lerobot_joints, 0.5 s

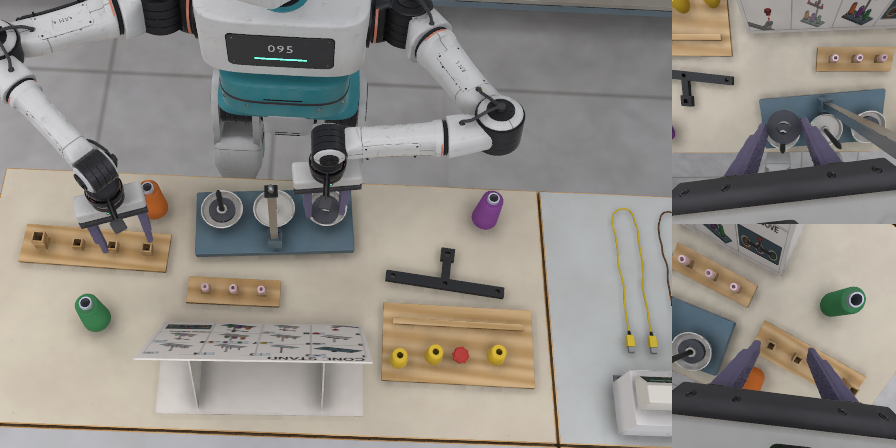R joints 106 65 -112 113 -89 76 -152, 432 -303 128, 8 3 -100, 33 -94 0, 80. L joints 102 34 -97 120 -82 85 -86, 358 100 168, 1 0 -100, 14 -99 0, 57. Torso joints 355. Base. Camera 1084 93 1677, -42 2 -91, -4 100 4
{"right_j1.pos": 105.9, "right_j2.pos": 64.8, "right_j3.pos": -111.7, "right_j4.pos": 113.5, "right_j5.pos": -89.1, "right_j6.pos": 76.4, "right_j7.pos": -151.8, "right_grip.pos": 63, "left_j1.pos": 101.5, "left_j2.pos": 33.6, "left_j3.pos": -96.8, "left_j4.pos": 120.3, "left_j5.pos": -82.4, "left_j6.pos": 84.9, "left_j7.pos": -85.9, "left_grip.pos": 44, "t1.pos": 355.2, "forward.pos": 0.0, "left.pos": 0.0, "turn_left.pos": 0.0}

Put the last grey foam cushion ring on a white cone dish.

{"right_j1.pos": 105.9, "right_j2.pos": 64.8, "right_j3.pos": -111.7, "right_j4.pos": 113.5, "right_j5.pos": -89.1, "right_j6.pos": 76.4, "right_j7.pos": -151.8, "right_grip.pos": 63, "left_j1.pos": 103.0, "left_j2.pos": 14.5, "left_j3.pos": -94.3, "left_j4.pos": 117.0, "left_j5.pos": -79.3, "left_j6.pos": 83.3, "left_j7.pos": -70.3, "left_grip.pos": 42, "t1.pos": 355.1, "forward.pos": -0.1, "left.pos": 0.0, "turn_left.pos": 0.0}
